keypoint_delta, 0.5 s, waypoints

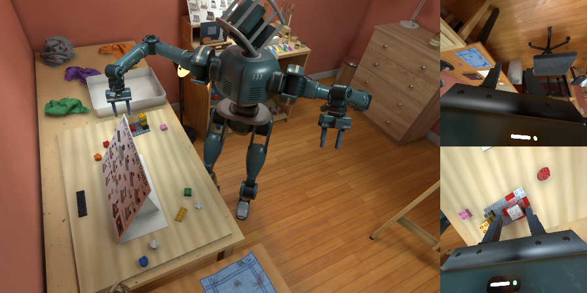R -412 892 1087, 6 98 -18, -95 0 -30, 50. L 492 754 794, -2 88 -47, 100 0 -4, 50. Base. Camera 1037, 5 71 71, 100 -7 0

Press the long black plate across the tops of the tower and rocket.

R394515447480483414474482466 L500500500
